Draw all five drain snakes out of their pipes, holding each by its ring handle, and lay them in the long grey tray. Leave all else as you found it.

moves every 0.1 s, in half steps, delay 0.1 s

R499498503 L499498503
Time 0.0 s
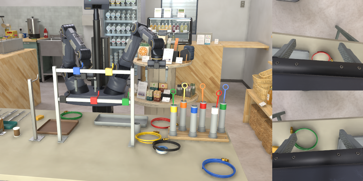C516 R424624685500600500600500490110e388536748 L534608688500600500599500490110e509534760

R486490503496498500500 L488490496495498498500
R468478502487496499500 L472480490486494497500
R443458504473492498500 L449462480474488495500
R418438505462488496500 L427448469463484493500
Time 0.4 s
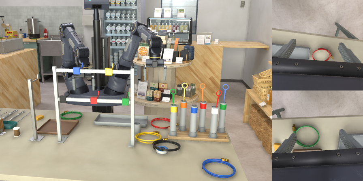C516 R418620685501600490600499493110e382532755 L529605685502600490600497495110e507532766

R401426506455486495500 L411436462454480493500
R396426505455486495500 L406434460449478492500
R396426505454486497500 L407434456449478492500
R396426505452486498500 L407436458449478492500
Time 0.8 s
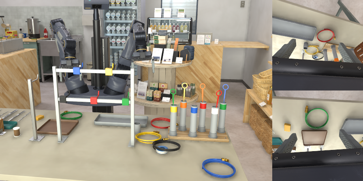C516 R396603686507590457600495506110e358528778 L509591676512589457599492513110e505531779

R395428506451486496500 L408438459449478492500
R391430507451486496500 L406440460449476492500
R392432509449484497500 L407442462449476492500
R398436509451484496500 L415448465454480493500
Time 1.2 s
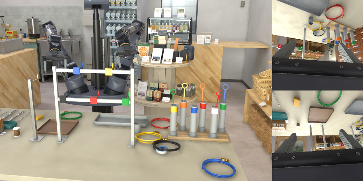C516 R376590687515571432598496517110e341534797 L491579668525570433595494530110e505531780

R411446508457488496500e431566575 L430454470458484493500
R439464505471492497500e446554543 L452466478471488497500
R467478505482496499500e467534524 L473480487482492499500
R488490503
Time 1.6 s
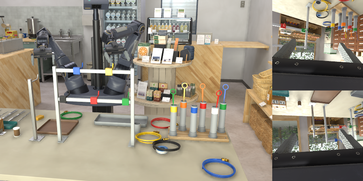C516 R359580689523549416596499526110e327547813 L477571662536550421591499541110e505531770

L501498502
L503500503498500501500
hold
hold
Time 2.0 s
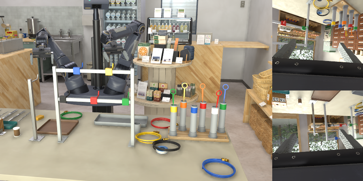C516 R358580689523548416596500526110e325549814 L477571662536548420591500542110e505531769

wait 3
R501498504 L503500503
L503500503502500499500
hold
R503498501 L501498502500500500500
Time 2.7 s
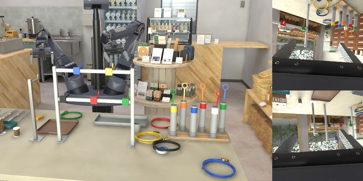C516 R358580689523548416597500526110e325549814 L477571662537548421591500542110e505531769

hold
hold
R501498502 B500503500
B501509500
B501515500
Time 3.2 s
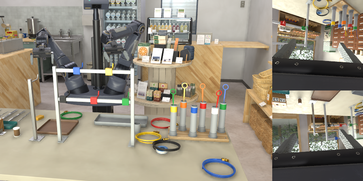C516 R359580689523548416596500526110e326549814 L478571662537548420591500542110e505531769

B501520499
B501526499
B502531499
B502536499
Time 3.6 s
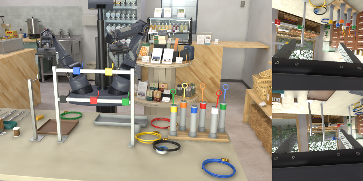C516 R370579687523548415597500526110e338549813 L489571660536548420591500541110e517531767

B503541499
B503546499
B503551499
B503555498
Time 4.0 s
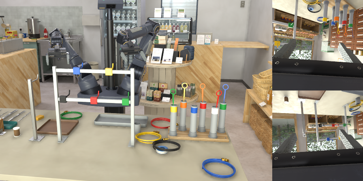C516 R389580684523548415597499526110e358549810 L508571657536548420591500541110e537531763

B504557498
B504561498
B504564499
B504567499
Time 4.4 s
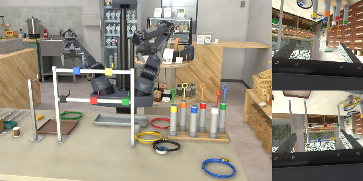C516 R411580681522548415597500525110e377549807 L530571653536548420591500541110e556531759

B504571498
B504571498
B504572498
B504574498
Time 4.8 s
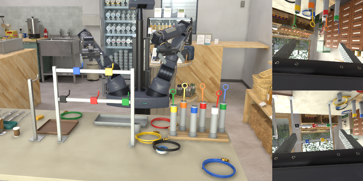C516 R441579676522548415597500525110e406549802 L560571647535548420592500540110e585531754

B505575498
B505575498
B505573498
B504573498
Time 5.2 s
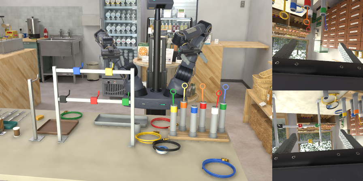C516 R476579670521548415597500524110e446549796 L594571640535548420592500540110e624531746

B504572498
B504570498
B505568498
L503500501 B504563498
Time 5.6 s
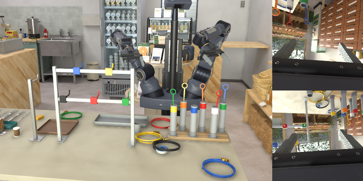C516 R502579665521548415597500524110e469549792 L620571635534548419592500539110e647531742

B503560498
B503556499
B503553499
B503548499
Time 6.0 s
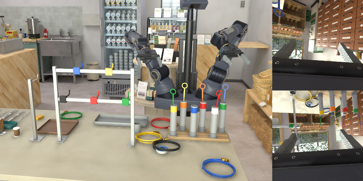C516 R527579661520548415597500523110e495549788 L645571630534548419592500539110e673531736

B503544499
B503540499
B502535499
B502529499
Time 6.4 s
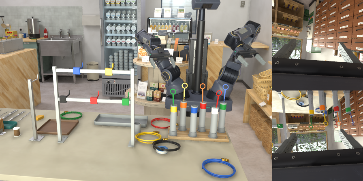C516 R547579657520548415597500523110e518549783 L665571626534548419592500538110e696531731

B502523499
B501518499
B500512500
B500506500
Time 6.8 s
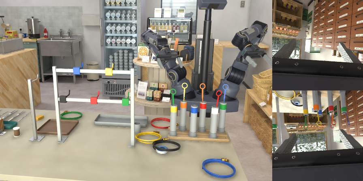C516 R554579655520548415597500522110e525549782 L672571624533548419592500538110e703531730

hold
hold
hold
hold
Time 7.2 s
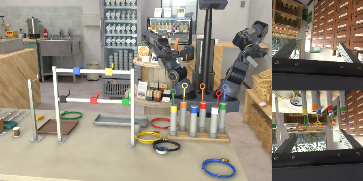C516 R555579655520548415597500523110e527549782 L673571624533548419592500538110e704531730

hold
R510500487500508500460 L482506503498508501460
R522502474500516500460 L458512504496518501460
R534504461503522501460 L439520503496526501460
R537504453503526501500 L428522503494530502500
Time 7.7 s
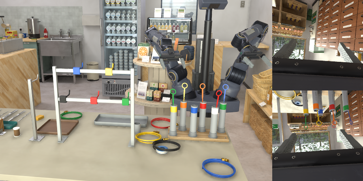C516 R558580651513549414599500515110e532543779 L667573624526547416595501530110e704531730

R538510444502530499500 L420526504494532502460
R537516437502530499460 L412528507494536502460
R536518429500530500462 L403530507494538502471
R526522425499526498500 L399532500493540503500
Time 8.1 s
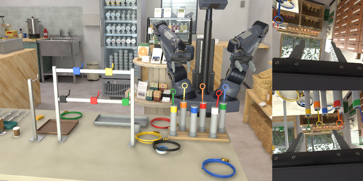C516 R567584636491551414600500490057e548531757 L646580625500543410600503502049e703531726

R513530419499522498500 L389538493493546503500
R501530433500516500500 L397544475493542503500
R495524455498508501500 L416542452494534502500
R494512479 L445532449496524501500
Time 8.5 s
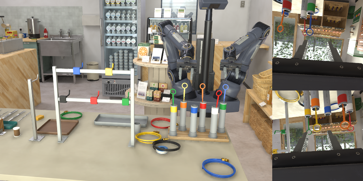C516 R568590622482552416598500479048e552530741 L626588621475539411597504475048e700532716

L470522458496512501500
L488510475498504501500
hold
R501498502500502500500
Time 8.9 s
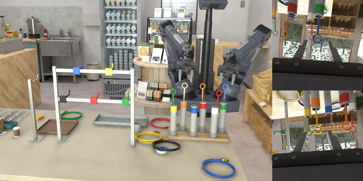C516 R567591621482551416598500479048e553530738 L620592613468538413594504467048e697536703

hold
R501498502500500500500
hold
hold
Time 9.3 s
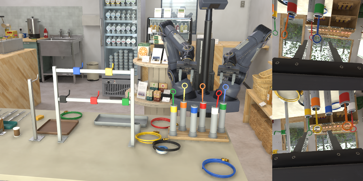C516 R567590621481551416598500478048e554530738 L620592613468538413594504467048e698536703

hold
hold
L501496502
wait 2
R497508488 L493504488497502499500
R494516474 L488512475
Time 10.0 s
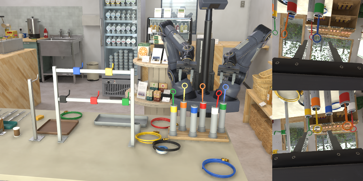C516 R567590621481551416598500478048e553530738 L620592613468538413594504467048e698536703

R491520467 L485518467499500498500
R492516471500498500500 L485512469499500498500
R492514475 L488510475
R496512480500500500474 L493508481499500498474
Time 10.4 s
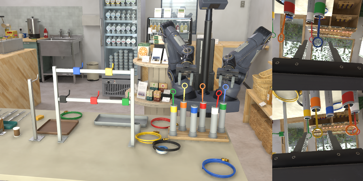C516 R566594614481551416598500478048e555531731 L617595606468537413594503466048e695539696

R497506488 L497504488
R500502496 L499500496
L500500500
hold
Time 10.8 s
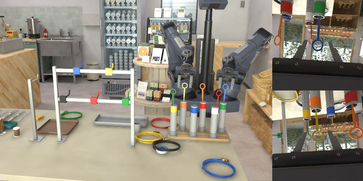C516 R565596611481551416598500478048e556532728 L615596603468537413594502466048e693541693

hold
hold
hold
hold
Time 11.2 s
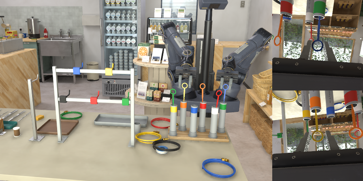C516 R565596611481551416598500478033e556532728 L615596603468537413594502466029e694541693

hold
R500476504 L501498502498500501493
R500450506500500500492 L501498502498500501504
R500426506
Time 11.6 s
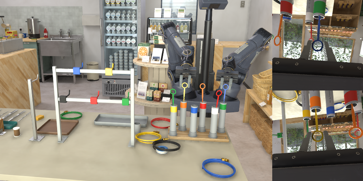C516 R565595611481551416598500478029e555532728 L615596603468537413594502466029e694541693

R502408506
R503398507
R501400508
R501402508
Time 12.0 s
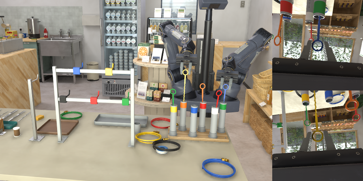C516 R565576612481551416598500478029e553531735 L615596603468537413594502466029e694541693

R499400509500500500500
R492408516504504494500
R477422529510510487500
R454464547518518475500
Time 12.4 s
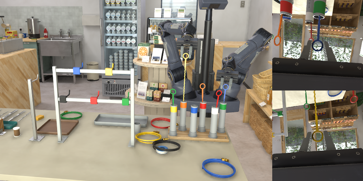C516 R564556614482553417597498477029e553530738 L615596603468537413594502466029e694541693

R438504560524526464500 L500494504
R430526563528530458500 L501476508
R431534565530530458500 L504454511499500503500
R437544562530530458500 L508428514495500504500
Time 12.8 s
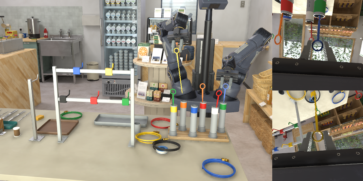C516 R552554625483570431589481459029e550530742 L616594604468537413594502466029e694540694

R444552559530530458500 L509410518493500503500
R452562552529530460500 L510404520494500502500
R455574548529530460500 L511402521495500504500
R460582546530530458500 L511400521493500505500
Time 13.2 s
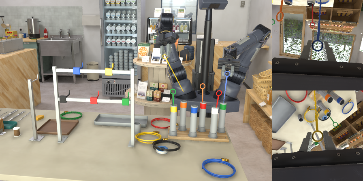C516 R540565638495587450569467436029e548531743 L617577607467533411594503466029e696535704

R462584545530530458500 L511404521493500505500
R463584543529528460500 L511412528501494508500
R465582542529528460500 L511426537512488513500
R465580542528530458500 L506464547525482518500
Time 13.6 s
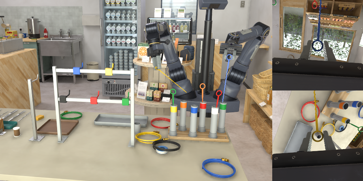C516 R532583647515594470541466416029e546532740 L620557612467529410594506468029e699532714

R465582542530530458500 L502502553537474522500
R465582542530528458500 L501522556542472524500
R466578539529528460500 L500530554543472526500
R468576539527528461500 L502536553545470527500
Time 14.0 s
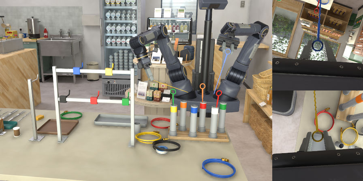C516 R524601656540590484512478403029e540537732 L620554622476546414596526488029e699531717

R469570536526528464500 L501542549545470525500
R474554528520522470500 L500548548545472525500
R486534519514514481500 L499554546543472526500
R496514510 L499560541542472524500
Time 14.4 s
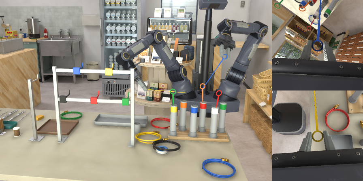C516 R517616663561579490489497401029e531545723 L620564633482569429588543520029e697531715

R500504504501502497500 L501564539545472525500
R503498501 L501564539543472526500e503506481
L497566540543472526500
L497566540545472525500
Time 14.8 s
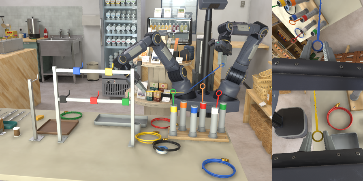C516 R516618664564576491486500401029e530546722 L619579643480586453569546556029e697532712

L497562540543472526500
L497564540543472526500
L497562540543472526500
L496558538543472526500
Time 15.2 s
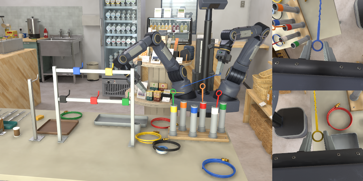C516 R516618664564577491486500401029e530546722 L618592650472593475549536579029e698533711

L494558539543472526500
L493556537540474525500
L495552535538476524500
L496538527529482518500
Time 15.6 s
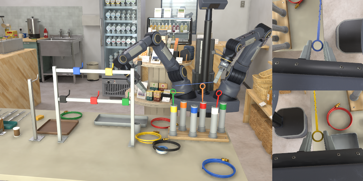C516 R516618664564577491486500401029e530546722 L616606659456590499523512597029e701535708

L499526518520488513500
L500512511511494506500
hold
hold
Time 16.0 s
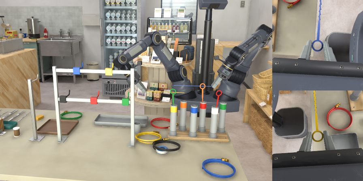C516 R516618664564577491486500401029e530546722 L616611662448585507514500599029e702536706

hold
hold
B502495500
B506486500
B510476499
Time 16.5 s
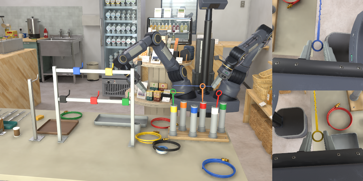C516 R516618664563577491486500401029e529546722 L616611662448585507514500599029e702536706

L496500500 B514467499
B517459499
R499498503 B520451499
B523446498
